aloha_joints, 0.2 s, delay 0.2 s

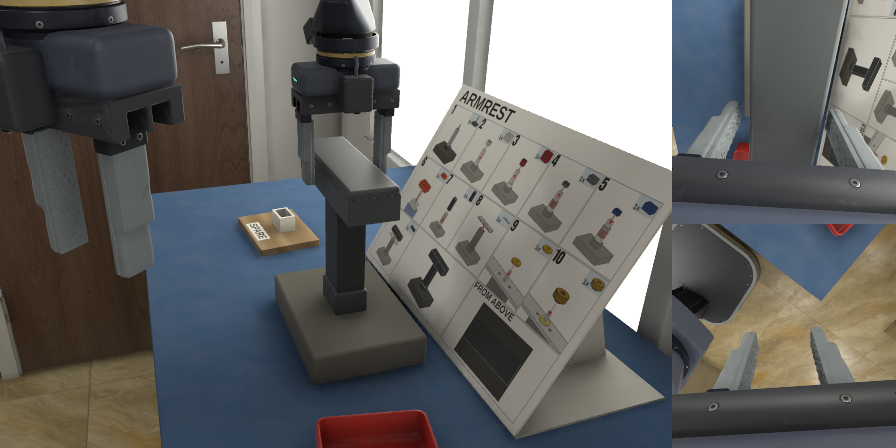R joints -7 -5 -7 109 -21 77 144, 336 -291 305, 0 0 -100, 66 -75 0, 46. L joints -19 56 14 54 -30 82 -55, 584 7 220, 0 0 -100, 100 1 0, 76. Torso joints 573. Base. Camera 368 -645 467, 27 87 -42, 95 -30 0
[-0.324, 0.986, 0.236, 0.938, -0.515, 1.426, -0.965, 0.69, -0.127, -0.088, -0.116, 1.902, -0.369, 1.346, 2.516, 0.42, 0.573, 0.000, 0.000, 0.000]

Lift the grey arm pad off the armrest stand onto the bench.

[-0.317, 0.995, 0.233, 0.959, -0.519, 1.395, -0.961, 0.33, -0.127, -0.088, -0.116, 1.902, -0.369, 1.346, 2.517, 0.42, 0.573, 0.000, 0.000, 0.000]
